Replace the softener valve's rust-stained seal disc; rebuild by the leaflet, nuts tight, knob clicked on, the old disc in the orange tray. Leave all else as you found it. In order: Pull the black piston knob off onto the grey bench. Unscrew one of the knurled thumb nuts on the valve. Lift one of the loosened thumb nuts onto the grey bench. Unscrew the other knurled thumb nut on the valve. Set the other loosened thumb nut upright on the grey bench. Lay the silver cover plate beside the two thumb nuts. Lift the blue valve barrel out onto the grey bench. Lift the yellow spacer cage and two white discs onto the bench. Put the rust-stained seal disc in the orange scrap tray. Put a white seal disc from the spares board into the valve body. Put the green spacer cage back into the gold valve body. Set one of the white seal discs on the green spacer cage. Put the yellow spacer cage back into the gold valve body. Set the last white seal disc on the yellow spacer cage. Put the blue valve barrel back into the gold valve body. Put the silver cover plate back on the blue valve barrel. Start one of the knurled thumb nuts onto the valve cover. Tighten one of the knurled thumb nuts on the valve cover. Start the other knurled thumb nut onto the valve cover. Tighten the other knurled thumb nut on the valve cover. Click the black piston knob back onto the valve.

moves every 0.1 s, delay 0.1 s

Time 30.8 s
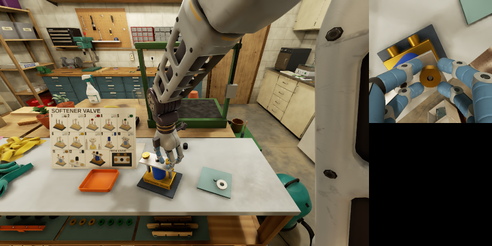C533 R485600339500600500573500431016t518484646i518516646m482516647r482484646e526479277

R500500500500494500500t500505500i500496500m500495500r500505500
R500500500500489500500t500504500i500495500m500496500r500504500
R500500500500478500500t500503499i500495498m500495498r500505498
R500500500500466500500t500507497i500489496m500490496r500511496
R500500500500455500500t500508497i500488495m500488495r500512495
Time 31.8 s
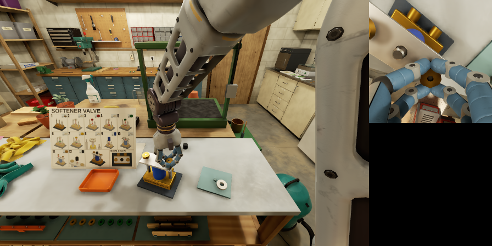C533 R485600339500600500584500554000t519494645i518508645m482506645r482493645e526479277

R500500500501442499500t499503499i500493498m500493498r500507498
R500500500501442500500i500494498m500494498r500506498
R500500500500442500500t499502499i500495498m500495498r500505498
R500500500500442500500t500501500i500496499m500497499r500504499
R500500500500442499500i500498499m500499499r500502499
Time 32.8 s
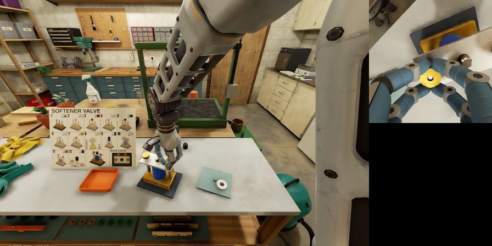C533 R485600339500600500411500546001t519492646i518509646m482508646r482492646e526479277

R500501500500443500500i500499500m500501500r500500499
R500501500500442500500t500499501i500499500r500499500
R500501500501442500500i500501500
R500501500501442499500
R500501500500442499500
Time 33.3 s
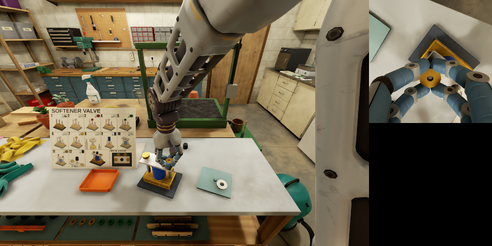C533 R485600339500600500416500446001t519492646i518509646m482508646r482491646e526479277

R500501500500442499500
R500500500500442500500
R500500500500442500500
R500501500500442500500i500499500
R500501500501446500500
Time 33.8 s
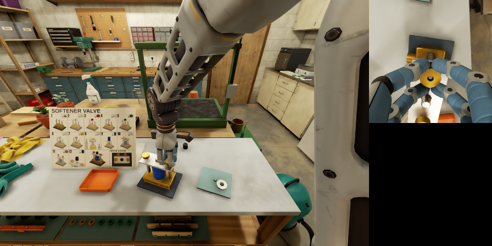C533 R485600339500600500505500400002t519492646i518510646m482507646r482491646e525479277

R500501500501466500500
R500500500500487500500
hold
R500501500500500500500
hold
R500501500500504500500t499497500i500502500m500503500r500498500
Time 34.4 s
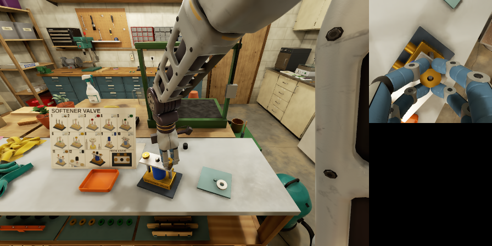C533 R485600339500600500535500406002t519492646i518509646m482507646r482491646e526479277

R500501500500510500500t499494500i500505500m500507500r500495500
R500501500500521500500t499492501i500508501m500509501r500492501
R500500500500533500500t500493500m500509501
R500500500500546500500t500496500m500505501
R500500500500555500500
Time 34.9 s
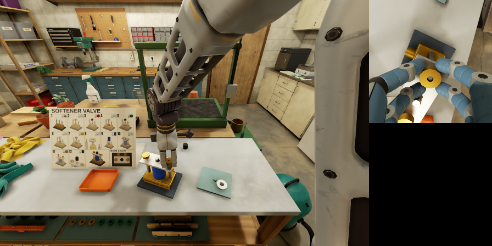C533 R485600339500600500498500400017t518483647i518516647m482516646r482484647e526479277

R500500500500559501500
R500500500500560501500
R500499500499560500500
R500500500499560500500
R500500500500560501500
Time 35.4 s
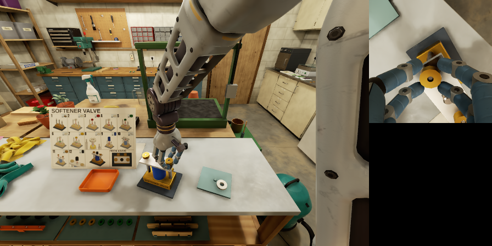C533 R485600339500600500411500453019t518482647i518517647m482517647r482483647e525479277

R500500500500561501500
R500500500499561500500
R500500500499560500500
R500500500500560500500
R500500500500560500500
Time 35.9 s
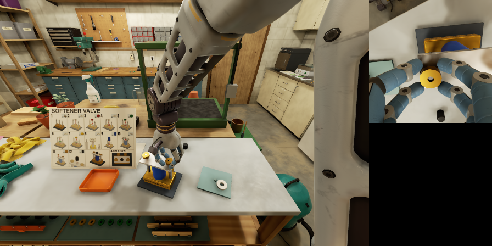C533 R485600339500600500418500557019t518482647i518517647m482517647r482483647e526479277

R500500500500560501500
R500500500500560501500
R500500500500560500500
R500500500500560500500
R500500500500560500500
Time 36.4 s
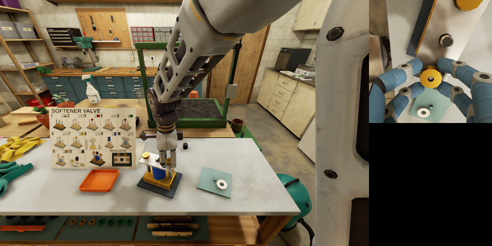C533 R485600339500600500513500599019t518482647i518517647m482517647r482483647e526479277

R500500500500560501500
R500500500500560501500
R500500500500557500500
R500500500499536500500
R500500500500514500500
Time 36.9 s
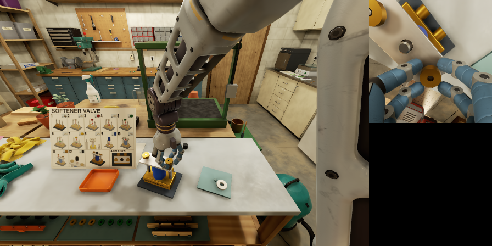C533 R485600339500600500592500539019t518482647i518517647m482517647r482483647e526479277

hold
R500500500500500500500
Rt500502500i500498500m500498500r500502500
R500500500500499500500t500505500i500494500m500495500r500506500
R500500500500497500500m500495500
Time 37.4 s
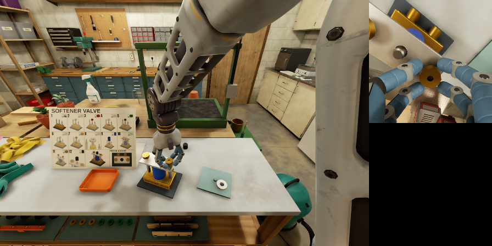C533 R485600339500600500594500535015t518484647i518515647m482516647r482485647e526479277

R500500500500493500500t500505500i500494500m500494500r500506500
R500500500500488500500t500505500i500494500m500494500r500506500
R500500500500478500500t500499500i500494500m500494500r500506500
R500500500500467500500t500501499i500497499m500498499r500502499
R500500500500454500500t500505498i500493496m500494497r500507496
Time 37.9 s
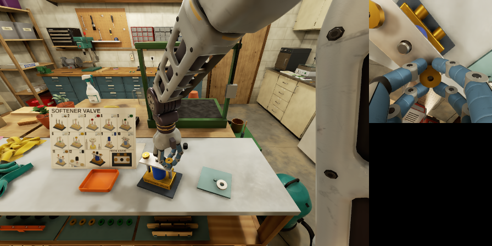C533 R485600339500600500578500563006t519487647i518510648m482510648r482490648e526479277

R500501500500445500500i500494497m500495498r500506497
R500500500501441500500t500504499i500494497m500495498
R500500500501441500500
R500500500500440499500i500493497
R500500500500440499500m500495498
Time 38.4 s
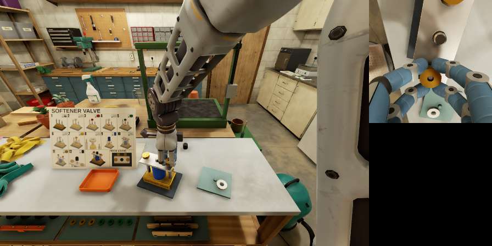C533 R485600339500600500485500599004t519489646i518510647m482510647r482491647e526479277

R500500500500440500500
R500500500500440500500
R500500500500440499500
R500500500501440499500
R500500500500441500500
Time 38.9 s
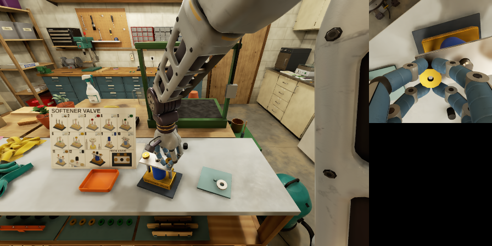C533 R485600339500600500406500533004t519490646i518509647m482510647r482491647e526479277

R500500500500441500500
R500500500500440500500
R500500499501440500500
R500500500501440500500
R500500500500440499500
